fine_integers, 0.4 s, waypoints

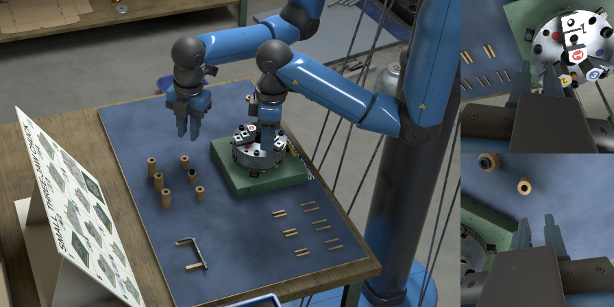R 452 -114 84, 0 0 -100, 71 -71 0, 22. L 315 33 139, -1 0 -100, -43 -90 0, 20. Base. Camera 891 1209 1250, -29 -69 -66, -93 35 4
45165,-11361,8369,-28993,-12037,24,2200,31531,3269,13883,30632,-6874,-104,2042,0,0,0

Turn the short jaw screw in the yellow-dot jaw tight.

44920,-11147,8542,-29018,-12049,-2,2200,29456,3464,13973,30603,-6854,-19,2042,-61,40,10
